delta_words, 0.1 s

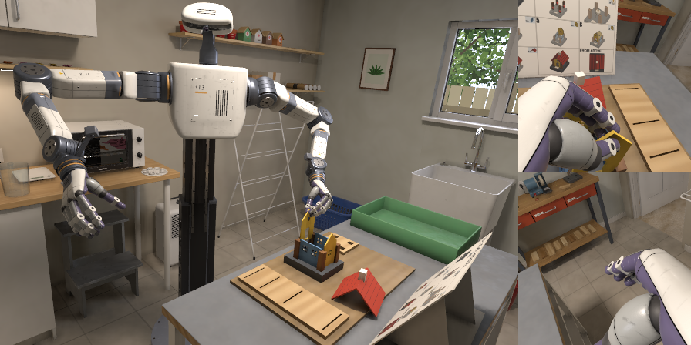R -320 345 728, 76 64 -3, -4 0 -100, 96, tips 15 -12 123, 21 106 124, 4 106 125, -13 107 122, -28 104 102. L 216 468 1125, -53 63 -56, -70 4 71, 0, tips 15 -38 125, 24 -54 126, 7 -53 126, -10 -41 62, -21 -40 56. Base. Camera 1515, 2 29 96, 100 -7 0

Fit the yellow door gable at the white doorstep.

R right 0t500500500i500500500m500500500r500500500 L right 1 down 26 tipaway 0 open 1t501489496i499506498m499506497r500500497l500499498 B500500500
